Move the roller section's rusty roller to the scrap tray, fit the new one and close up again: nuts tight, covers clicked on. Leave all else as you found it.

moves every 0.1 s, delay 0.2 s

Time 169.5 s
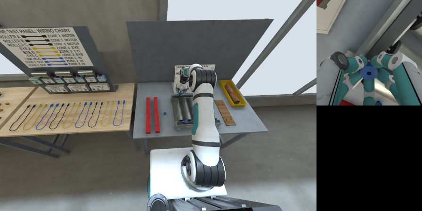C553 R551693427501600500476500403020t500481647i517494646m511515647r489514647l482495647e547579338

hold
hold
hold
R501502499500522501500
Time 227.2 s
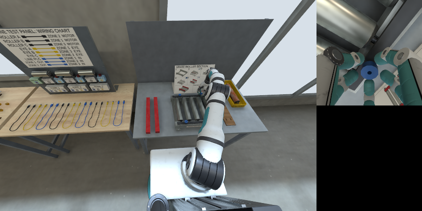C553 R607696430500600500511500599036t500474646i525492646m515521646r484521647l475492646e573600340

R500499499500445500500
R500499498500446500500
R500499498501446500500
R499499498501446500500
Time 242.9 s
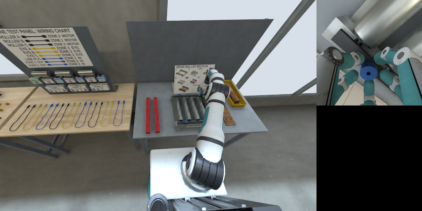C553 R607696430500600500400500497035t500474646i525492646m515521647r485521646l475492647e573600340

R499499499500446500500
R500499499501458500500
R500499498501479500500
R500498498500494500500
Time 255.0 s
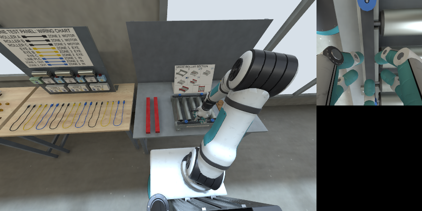C553 R578687353500600500573500569038t500473647i526492647m516521647r484522647l475492646e558540299

R464502497500448501500
R470506497500458501500
R479508498500470501500
R489506498500484501500
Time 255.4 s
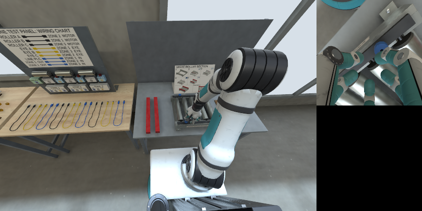C553 R560688352500600500490500600038t500473647i526492647m516521647r484522647l475492646e550539299

hold
hold
hold
hold
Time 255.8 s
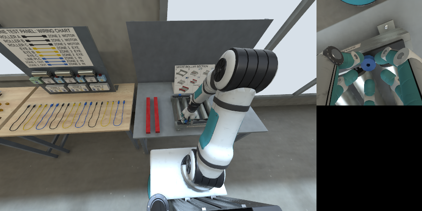C553 R555690351500600500470500595038t500473647i526492647m516521647r484522647l475492646e549540300

hold
R502499499
hold
hold
R500501500
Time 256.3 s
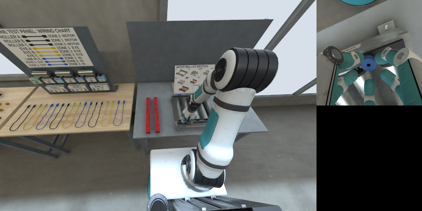C553 R556690351500600500470500596038t500473647i526492647m516521647r484522647l475492646e549540301

R500507500
R501512499
R501513499
R501511500501500499500
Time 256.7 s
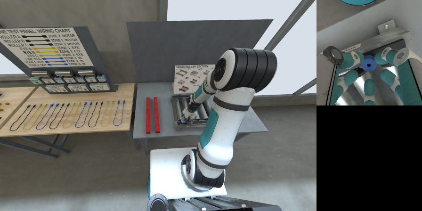C553 R556692351500600499470500596038t500473647i526492647m516521647r484522647l475492646e549541303

R501506500
hold
hold
Rt500502500i498500500m498499500r501498500l501500500
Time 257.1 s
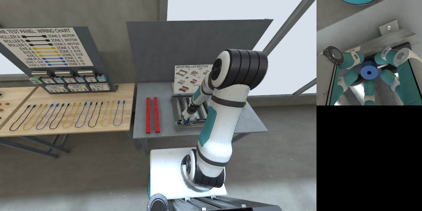C553 R556696351501600500470500596038t500473647i526492647m516521647r484522647l475492646e549543306

R500500499500504501500t500506500i494501500m496496500r503495500l504502500
R500500499500522501500t500509500i491503500m495493500r505493500l507503501
R500499499500541500500t500510500m494491500r506491500l510503501
R500499498500551500500t500506500i494502500m497495500r503495500l505501500
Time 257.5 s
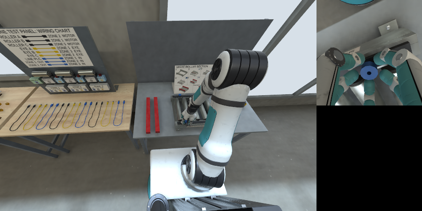C553 R556696351500600500483500599028t500478647i521493647m513518647r487518647l478493647e550543306

R500499499500554500500t500500499i499501499m499499499r501499499l503501499
R501500499500554500500t500506496i492503495m494493495r505492495l508502495
R501500499500553500500t500512494i485505491m490487491r509486491l515504492
R500499499500554500500t500515492i480507488m487483488r512482488l519506488
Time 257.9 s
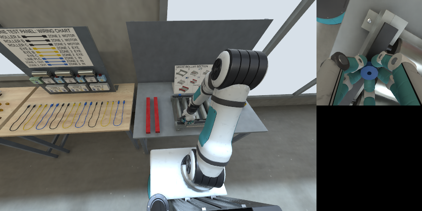C553 R556696351500600500556500583023t500481647i518494647m512515647r489516647l481494647e549543306

R500499499501554500500i481507489l519505489
R501499499501554500500m486485488l519504489
R501498499500554501500i482508489r510482488l519502489
R501498499500554501500i483510489m484487489r508482489l519501490
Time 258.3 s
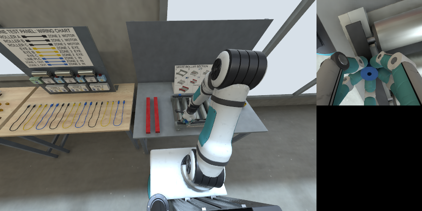C553 R556697351501600500596499528021t500482647i517493647m513514647r491516647l482497647e549543306

R500499499500554500500i483512489r507481489l519499490
R500498499500554500500i484514489m482488488r505481489l520498490
R501498499500554500500i484515489r503479489l519497490
R501498499500547500500i485517489m480490488r501478489l519496490
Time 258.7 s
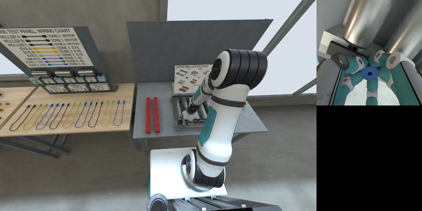C553 R556697351500600500583500444021t500482646i516490647m515512647r495518646l483498646e550543306

R501498498500527500500i487519489m479491489r499476489l520494490
Ri488520489m478494490r497475489l522490489
R500499499500494500500t501513493i488520490m478495490r497474489l523488489
Rt501513493i488519490m477496490
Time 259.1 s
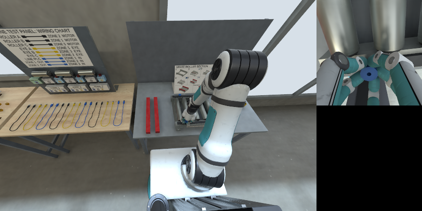C553 R556697351500600500553500415020t500482646i514490646m515509646r496519646l481500646e550543306

hold
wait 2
Rt500507497i493506496m490496496r501487495l512499495
Rt500499500i500499500m500499500r501500500l500501500
Rm500501500r499500500
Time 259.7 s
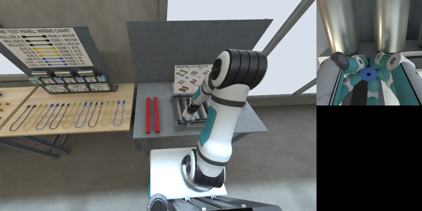C553 R556697352500600500558500419020t500482646i515493646m514510646r495518646l481497647e550543306

R500497498500501500500i501501500r498500500l500499500
R500486498t500499499m499502499l499498499
R498475500500499500500i501501499r498500499
R485474507500492500500t500496500i504500499m501504499r496503499l496498500
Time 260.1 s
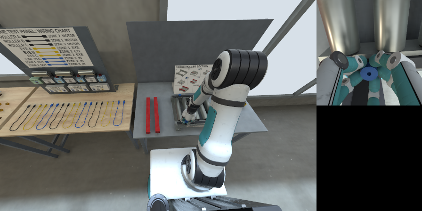C553 R556696351500600500558500418025t500480647i517491647m516512647r495521647l479498647e549542304

R471482514500483500500t500493501i508499500m502508501r493504500l494496501
R468491516500466500500m501508501r492502501l496496501
R473496513500452500500m500506501l498497500
R477498512500446501500r496500500
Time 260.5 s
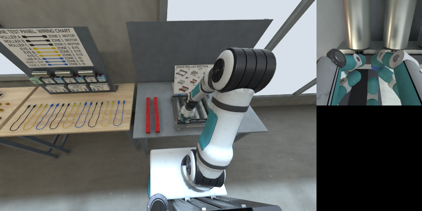C553 R548687356500600500571500430033t500475647i522491646m517517646r489523646l475495647e544539300

R477499511500445501500r498500500l500499500
R476500511500444500500i501501500l500499500
R476500511500444500500
R477499511500444501500
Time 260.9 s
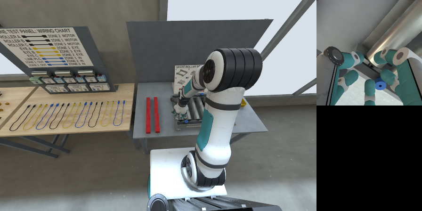C553 R537686361500600500600500502038t500473647i525491647m516521647r485522647l474492647e540541303

R477499511500444501500
R477499511501444501500
R476499512501444501500
R477499511500444500500
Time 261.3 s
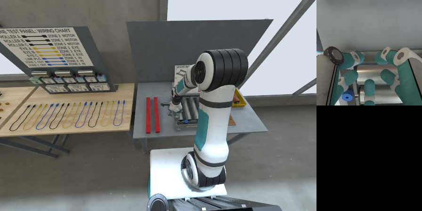C553 R528686365500600499574500568038t500473647i526492647m516521647r485522647l474492647e536542305

R477499511500444500500
R477499511500445500500
R477500511500445500500
R477499511500444500500
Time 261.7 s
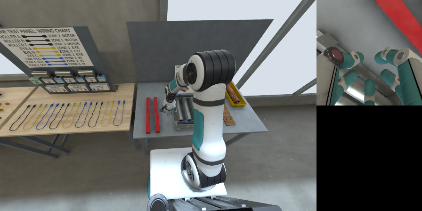C553 R518686370500600500500500600038t500473647i526492647m516521647r485522647l474492647e532544308

R476499511500444501500
R476499512500444501500
R477500512500445500500
R476503512500449500500
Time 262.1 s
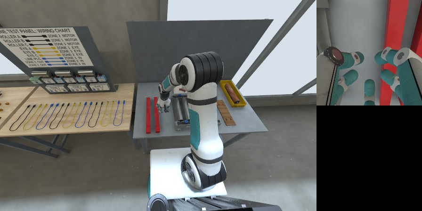C553 R507686375500600500427500568038t500473647i526492647m516521647r485522647l474492647e527547311

R476507511500456500500
R479515510501474501500
R484522508501491501500
R492523504
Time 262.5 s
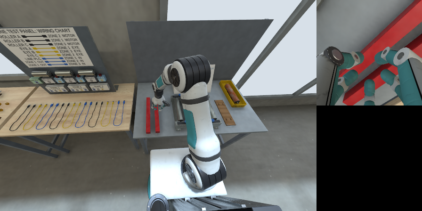C553 R495689381501600500400501496038t500473647i526492647m516521647r485522647l474492647e520554316

R498519500500500500500
R501510499
hold
hold
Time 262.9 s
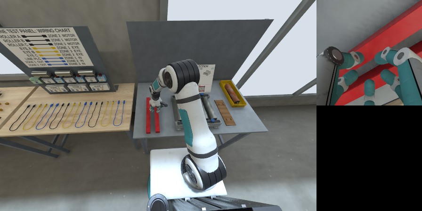C553 R492698383501600500400500493038t500473647i526492647m516521647r485522647l474492647e518559320

hold
Rt500497501i505498502m501503501r498502501l495498501
Rt500482505i523492506m510515505r489514505l478492506
Rt500459505i548484503m524533505r476532505l442481500
Rt500448500i567478490m530542500r468543500l425476485
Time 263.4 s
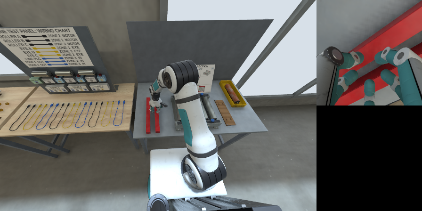C553 R492698383500600500400500493039t500473647i526492647m516522647r484523647l474492647e518559320

Rt500456494i557482483m527537495r473537495l439480478
Ri535489484
Ri515495490l486496489
Ri512496490l494498494
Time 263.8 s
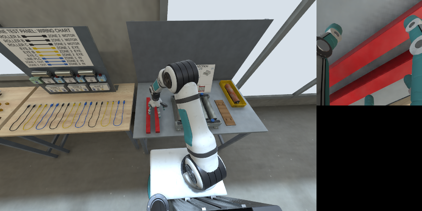C553 R492698383500600500400500493151t500415649i597469641m549567649r451567649l397466637e518559320

Ri509497492
Rt500507501m500500499r501499499
Rt500523506m490487505r510486505
Rt500530507m487482506r513482506
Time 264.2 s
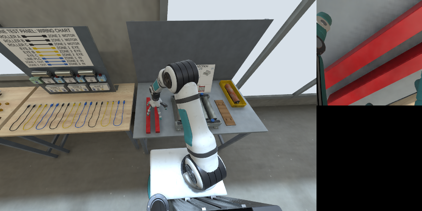C553 R492698383500600500400500493158t500410646i611464630m553573647r447573647l388464629e518559320

Rt500526504m487482505r513482505
Rt500516501m488483503r513482503
Rt500510499m491487501r510486501
Rt500509498m493490500r508490500
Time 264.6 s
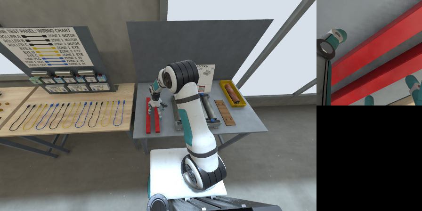C553 R492698383500600500400500493119t500439653i612464629m541557652r459557652l388463629e518559320

Rt500510497m495493499r505493499
Rt500512495m496494498r504495498
Rm496495498r503495498
Rt500505497m496495497r503496497
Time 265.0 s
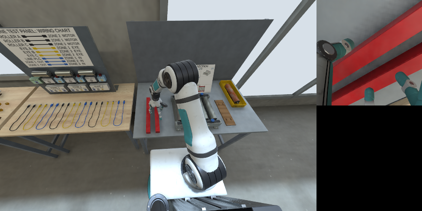C553 R492698383500600500400500493084t500454650i612464629m531542653r470541653l388463629e518559320

Rm496495497r503495497
Rm496495497r503495497
R501503499t500501500m496495497r504495497
R502513499m497496498
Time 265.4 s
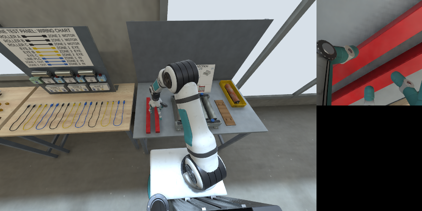C553 R492698383500600500400500493068t500461647i612464629m526535649r474535649l388463629e518559320

R502523499
R502525500
R501523499
R501518499
